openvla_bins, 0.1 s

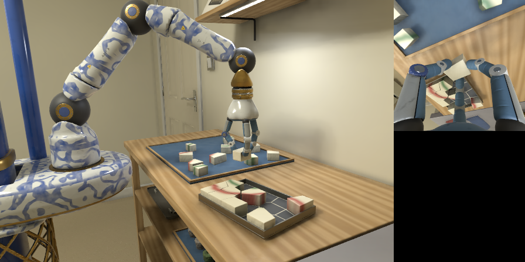R 136 53 812, 4 98 20, 89 5 -45, 33, tips 0 -24 147, 20 12 146, -22 14 146. Base. Camera 310, -4 -98 -19

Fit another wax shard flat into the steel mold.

131 133 109 128 125 128 33 128 128 128 128 128 128 128 128 128 128 128 128
